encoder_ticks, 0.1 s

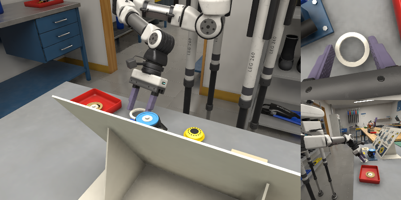R joints 68 100 -92 139 -117 71 77, 676 18 34, 54 3 -84, 4 -100 -1, 60. Torso joints 573. Camera 1105 471 462, -62 -58 -53, -67 74 -3
2818,3187,1001,3635,717,2852,2924,60,573

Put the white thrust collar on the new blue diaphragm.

2825,3218,1078,3619,809,2853,2868,55,573
